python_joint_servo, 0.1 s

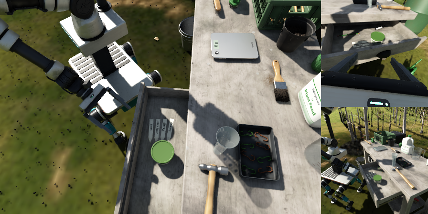R joints 86 59 45 134 -51 -20 149, 462 -145 842, 75 28 -60, 34 -94 -1, 128. Torso joints 189. Camera 892 -183 1638, -40 25 -88, 61 79 -6
arm.servo_j([1.502, 1.028, 0.788, 2.339, -0.887, -0.343, 2.597])
arm.gripper.move(0.128)
torso.move(0.189)

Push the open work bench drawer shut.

arm.servo_j([1.640, 1.341, 0.847, 2.203, -1.189, -0.103, 2.548])
